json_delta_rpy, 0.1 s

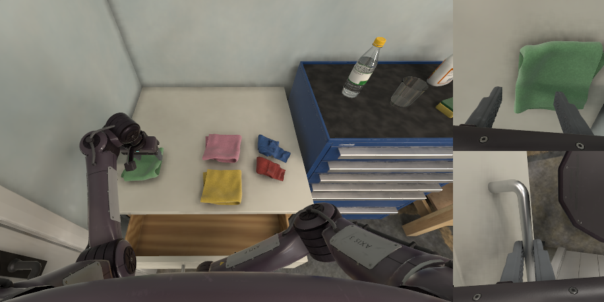R 195 63 707, 41 -1 -91, -91 0 -41, 12. L 553 279 887, 21 0 -98, 1 100 0, 66. Base. Head 0 54. Camera 128 2 1522, 58 0 -82, 0 -100 0

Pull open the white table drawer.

{"right": {"position": {"x": -11.7, "y": 0.0, "z": 0.0}, "rotation": {"roll": 0.0, "pitch": 0.4, "yaw": -0.1}, "grip": 0.07}}
